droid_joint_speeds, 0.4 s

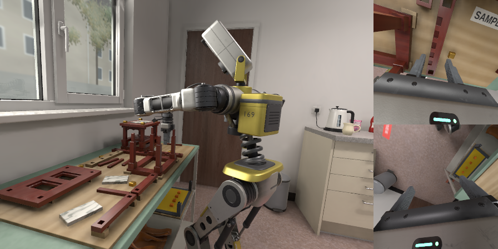R joints 100 87 -83 129 -78 104 -125, 300 -340 244, 0 0 -100, 20 98 0, 110. L joints 79 26 -87 88 80 -88 -81, 474 93 98, 0 0 -100, 61 -79 0, 48. Torso joints 380. Base. Camera -426 725 357, 74 -66 -13, -65 -75 5

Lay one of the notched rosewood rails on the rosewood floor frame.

[0.00, 0.00, 0.00, 0.00, 0.00, 0.00, 0.00, 0.00, -0.17, -0.03, -0.07, -0.10, -0.14, 0.17, -0.04, 0.56, 0.000, 0.000, 0.000, 0.000]
